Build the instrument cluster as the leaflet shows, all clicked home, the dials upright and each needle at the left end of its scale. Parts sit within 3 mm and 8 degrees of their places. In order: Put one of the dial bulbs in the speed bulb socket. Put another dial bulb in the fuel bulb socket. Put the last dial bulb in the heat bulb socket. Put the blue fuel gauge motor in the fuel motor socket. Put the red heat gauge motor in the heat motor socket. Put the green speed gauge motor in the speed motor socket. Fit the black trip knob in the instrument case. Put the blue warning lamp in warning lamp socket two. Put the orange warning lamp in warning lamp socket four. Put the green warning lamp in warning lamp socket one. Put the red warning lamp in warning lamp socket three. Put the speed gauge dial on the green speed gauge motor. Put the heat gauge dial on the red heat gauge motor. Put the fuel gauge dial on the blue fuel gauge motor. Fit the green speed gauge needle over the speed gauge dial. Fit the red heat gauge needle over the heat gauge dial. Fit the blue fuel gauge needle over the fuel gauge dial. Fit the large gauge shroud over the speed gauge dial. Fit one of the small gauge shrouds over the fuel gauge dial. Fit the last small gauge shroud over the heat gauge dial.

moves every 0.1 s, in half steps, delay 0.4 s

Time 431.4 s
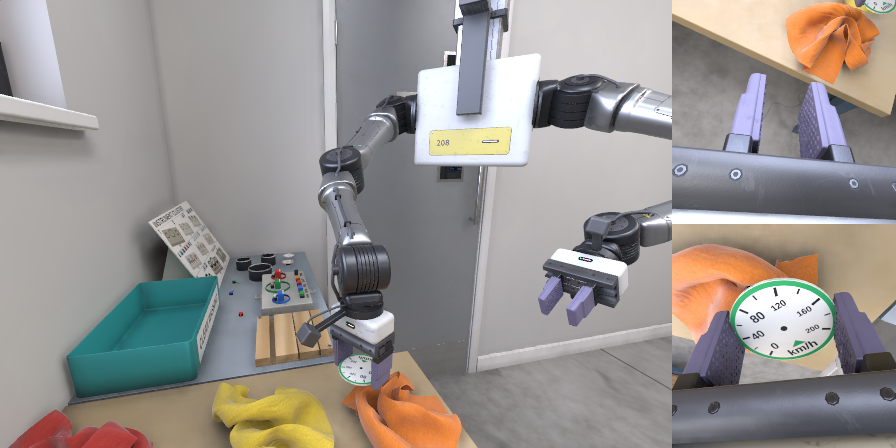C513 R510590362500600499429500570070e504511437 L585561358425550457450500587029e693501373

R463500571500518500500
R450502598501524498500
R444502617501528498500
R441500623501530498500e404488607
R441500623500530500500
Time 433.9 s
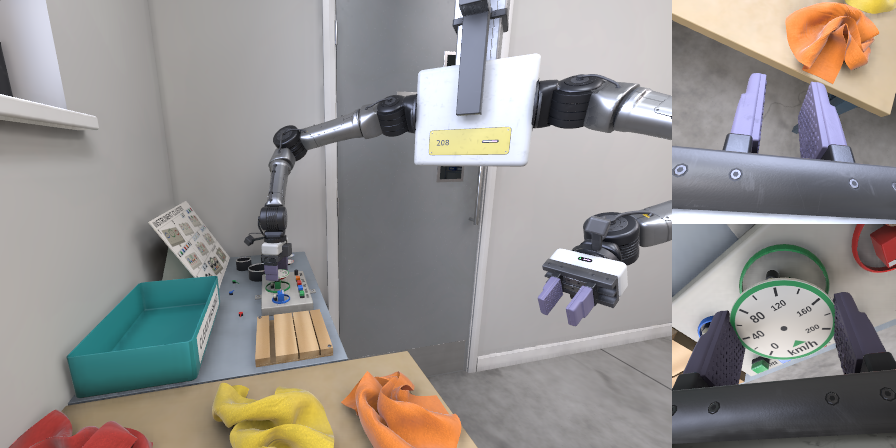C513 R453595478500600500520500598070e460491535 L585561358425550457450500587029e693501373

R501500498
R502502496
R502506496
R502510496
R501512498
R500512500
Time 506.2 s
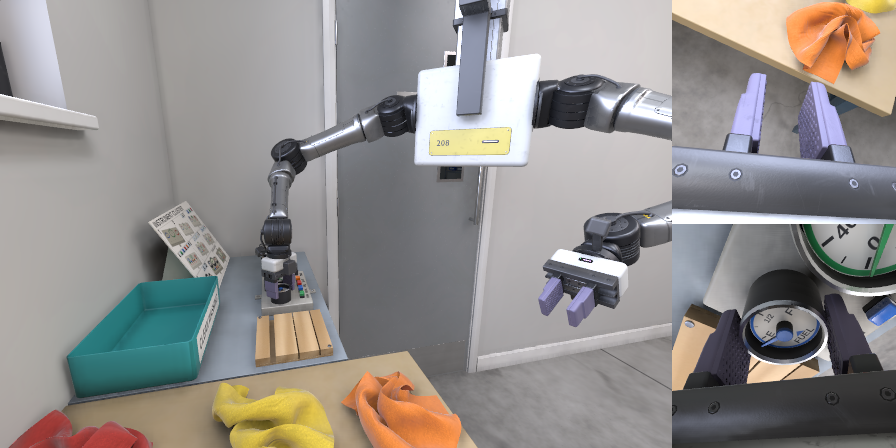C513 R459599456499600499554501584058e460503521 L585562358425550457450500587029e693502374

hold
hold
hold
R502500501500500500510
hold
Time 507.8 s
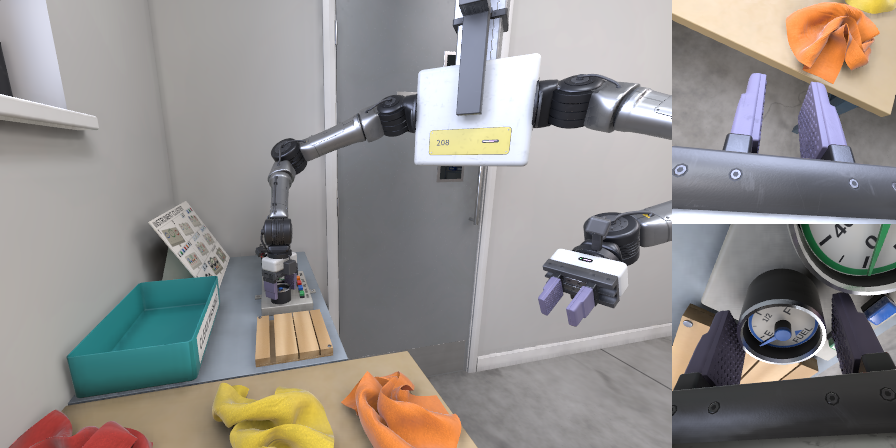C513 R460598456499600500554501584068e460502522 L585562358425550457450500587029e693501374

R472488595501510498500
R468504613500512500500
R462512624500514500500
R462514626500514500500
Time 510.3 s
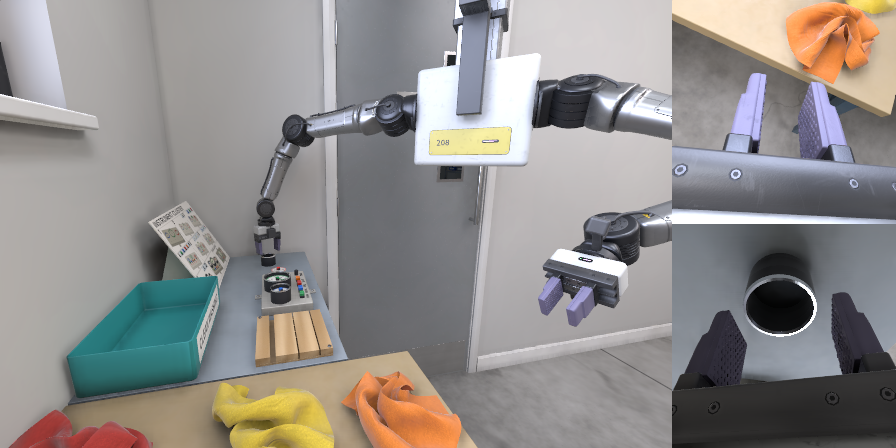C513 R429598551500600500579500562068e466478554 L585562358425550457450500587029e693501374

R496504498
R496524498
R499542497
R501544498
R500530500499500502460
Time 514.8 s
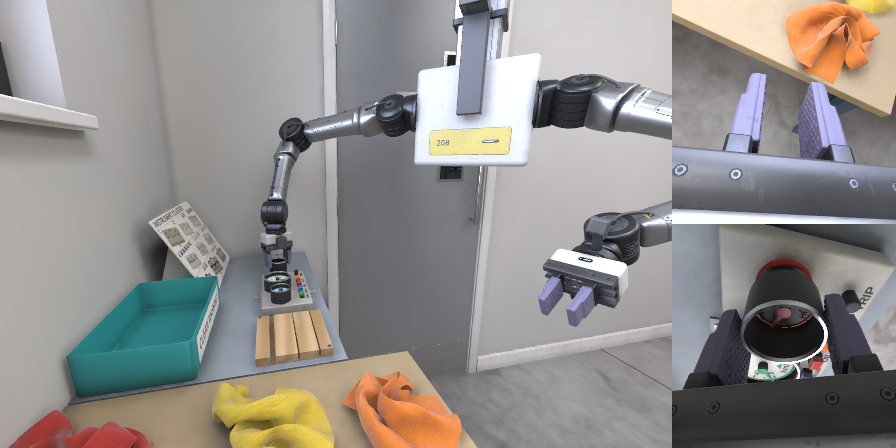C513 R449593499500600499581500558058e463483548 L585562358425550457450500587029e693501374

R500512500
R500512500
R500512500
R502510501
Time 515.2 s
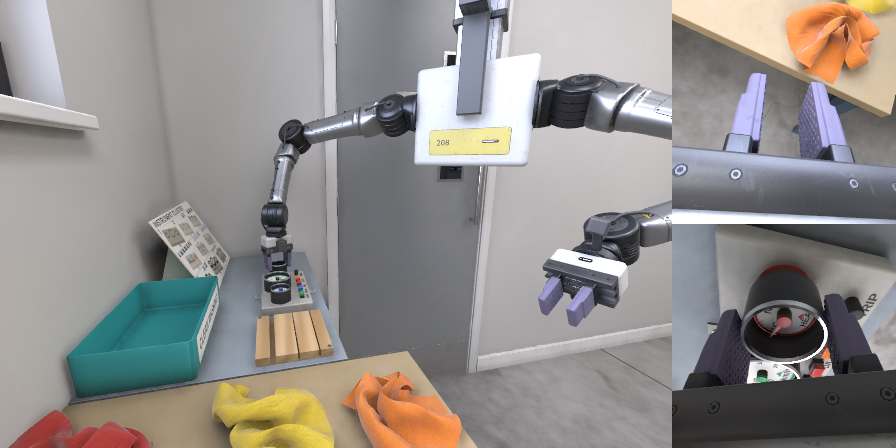C513 R449596499500600499581500558058e463485547 L585562358425550457450500587029e693501374

R504510500
R506512501
R509516500
R511520501
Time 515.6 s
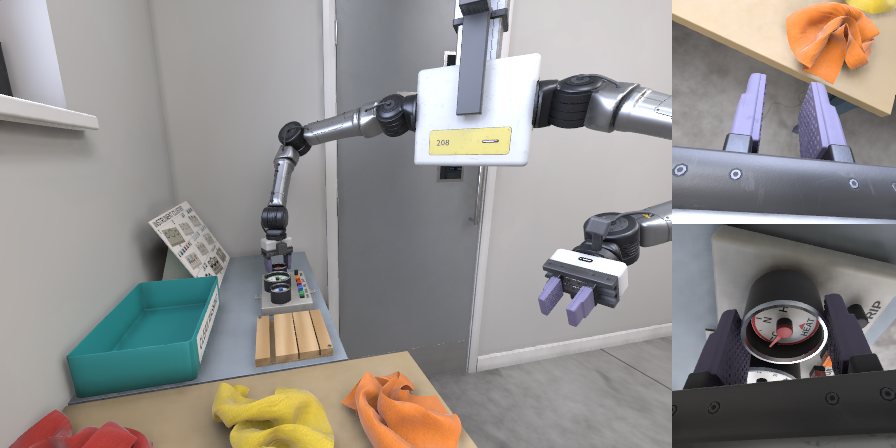C513 R449598499500600500581500558058e463486546 L585562358425550457450500587029e693501374

R513526500
R515530501
R517532502501500498500
R507504499500500500500
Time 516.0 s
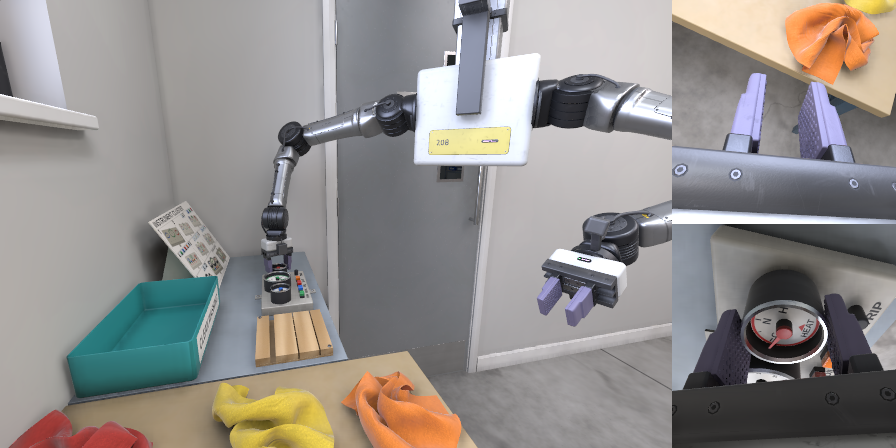C513 R449598499500600499582501558058e463487546 L585562358425550457450500587029e693501374

R505504498501500498500 L507500499
hold
hold
hold
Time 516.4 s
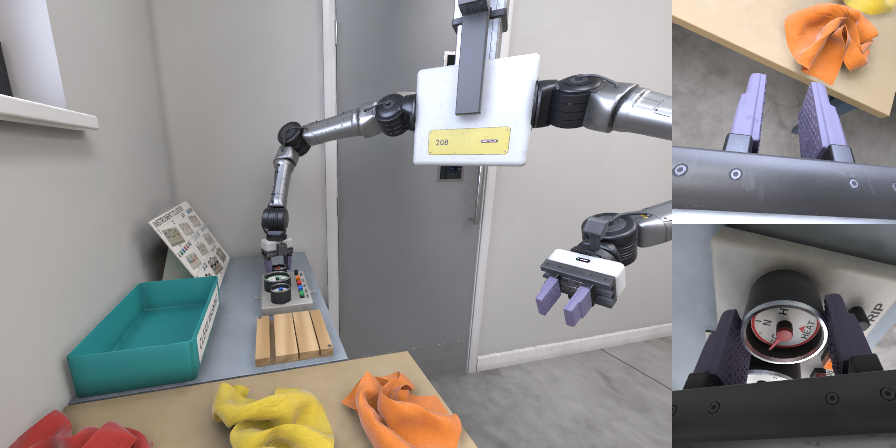C513 R449599499499600499582501558058e463487546 L585562358425550457450500587029e693501374

hold
hold
R504504500
R504502500
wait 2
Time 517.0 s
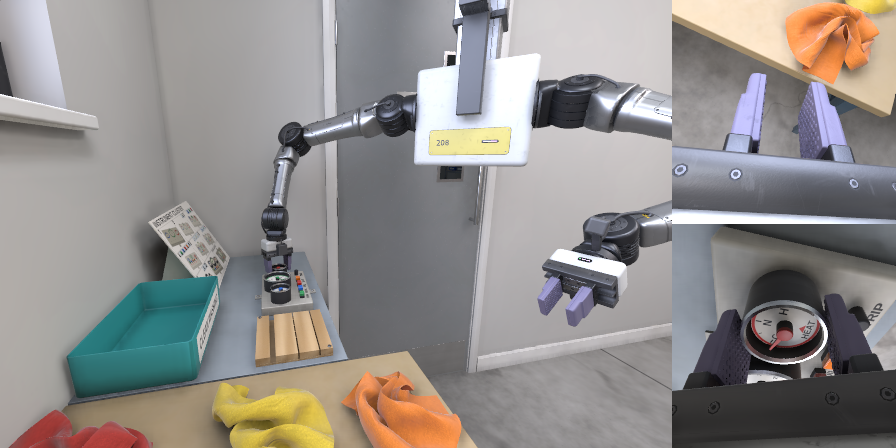C513 R449599499499600500582501558058e463487546 L585562358425550457450500587029e693501374

R504502500501500498510
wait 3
R498498499
R498488499
R500474500
R497452496
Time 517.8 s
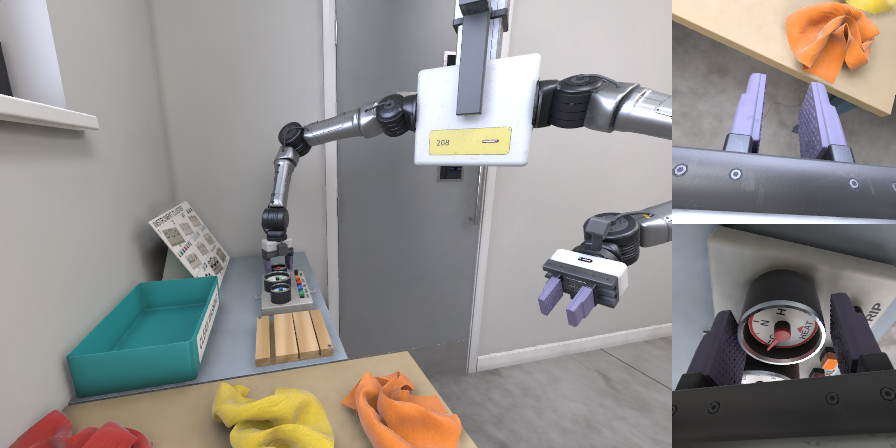C513 R450599499500600500582500558068e463487546 L586562358425550457450500587029e693501374

R492434489
R480426468
R468432447
R455440423
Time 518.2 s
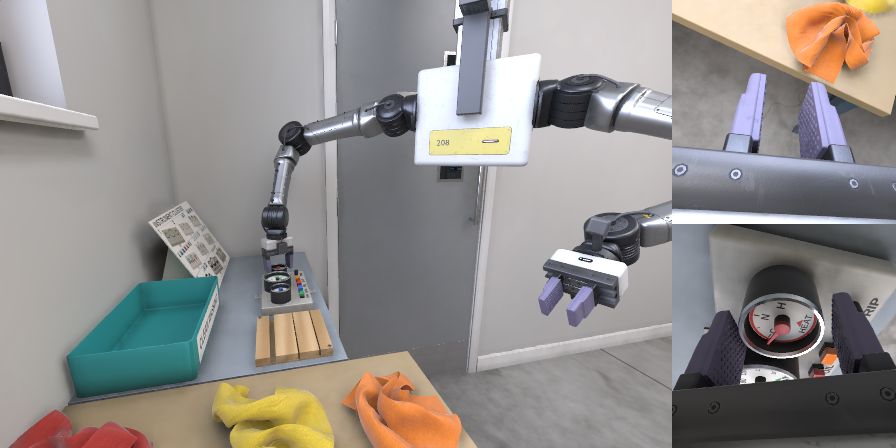C513 R450595499500600500582500558068e463484548 L586562358425550457450500587029e693501374

R447446408
R443448402
R446454410
R461466433
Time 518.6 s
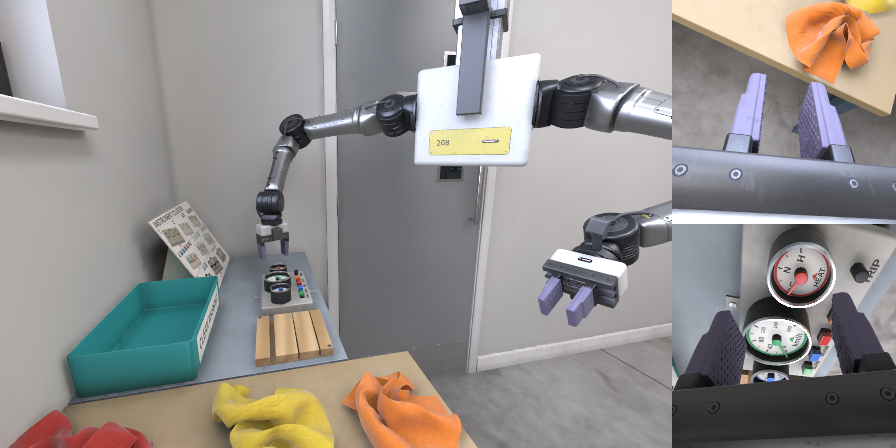C513 R445581491500600500582500558068e463480548 L585562358425550457450500587029e693501374

R474478457
R487490481
hold
hold
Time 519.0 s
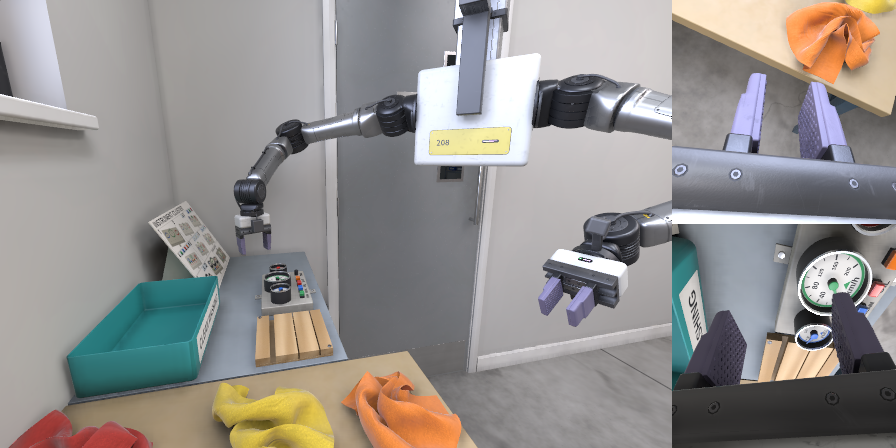C513 R434571472501600500582500558068e460486539 L585562358425550457450500587029e693501374

hold
hold
hold
hold
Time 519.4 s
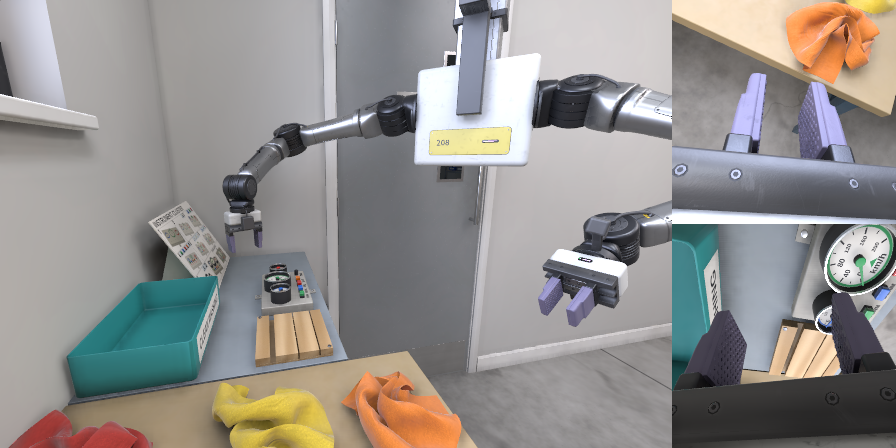C513 R432569468500600500582500558068e459487537 L585562358425550457450500587029e693501374

hold
hold
hold
hold
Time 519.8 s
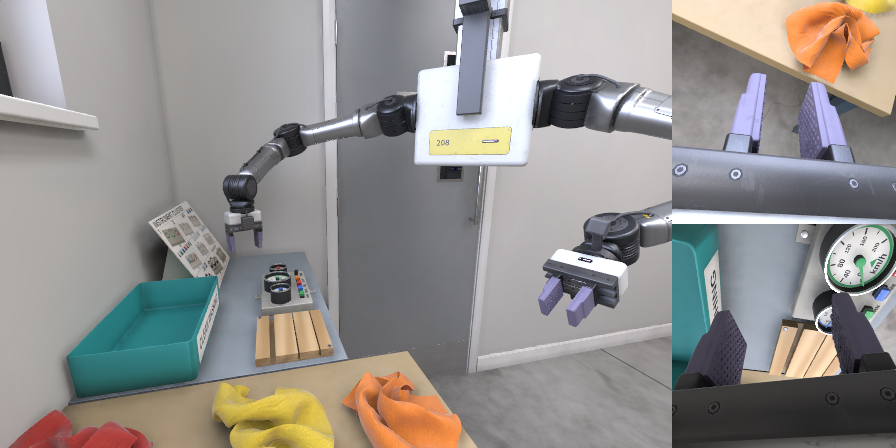C513 R432569468500600500582500558068e459487537 L585562358425550457450500587029e693501374

hold
hold
hold
hold
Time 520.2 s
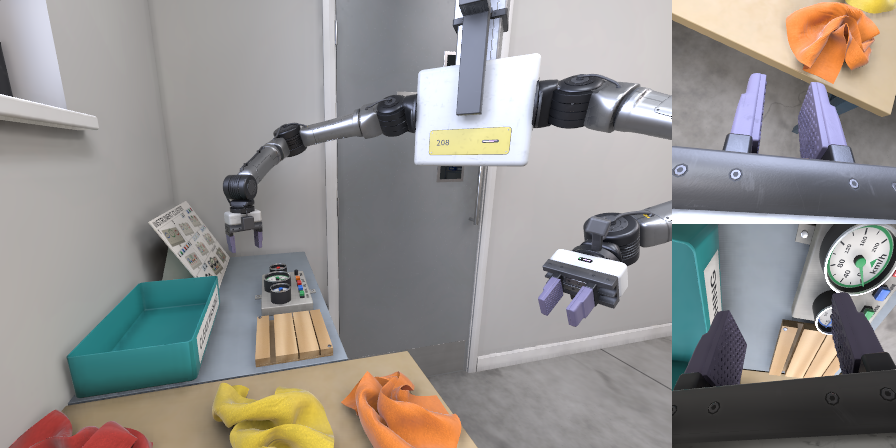C513 R432569469500600500582500558068e459487537 L585562358425550457450500587029e693501374

done
